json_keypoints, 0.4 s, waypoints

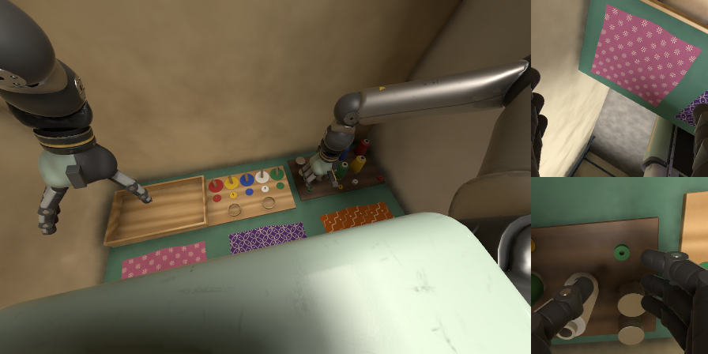R 403 -274 903, 0 1 -100, 0 100 1, 41, tips 0 -32 145, 23 26 146, 0 26 146, -23 26 146. L 314 288 1147, -31 29 -91, 25 -89 -37, 126, tips 0 76 145, 23 -74 147, 0 -74 147, -23 -74 147. Base. Head -12 60. Camera 117 -14 1495, 49 -10 -87, -21 -98 0
{"right": {"points": [403.2, -274.6, 1023.3, 403.5, -304.1, 903.1, 403.4, -243.2, 903.6], "thumb": [0.0, -32.2, 145.0], "index": [23.0, 26.4, 146.5], "middle": [0.0, 26.4, 146.5], "ring": [-23.0, 26.4, 146.5]}, "left": {"points": [350.9, 252.6, 1256.1, 332.3, 222.5, 1120.1, 296.0, 353.1, 1174.6], "thumb": [0.0, 75.7, 144.9], "index": [23.0, -74.0, 146.6], "middle": [0.0, -74.0, 146.6], "ring": [-23.0, -74.0, 146.6]}, "base": [0.0, 0.0, 0.000], "head": [-0.209, 1.046]}

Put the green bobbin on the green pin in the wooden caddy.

{"right": {"points": [408.4, -273.4, 974.9, 409.0, -299.3, 854.7, 408.9, -245.4, 855.1], "thumb": [0.0, -27.4, 144.5], "index": [23.0, 25.5, 146.6], "middle": [0.0, 25.5, 146.6], "ring": [-23.0, 25.5, 146.6]}, "left": {"points": [350.9, 252.5, 1256.1, 332.3, 222.4, 1120.1, 296.0, 353.0, 1174.7]}, "base": [-0.1, 0.1, 0.000]}
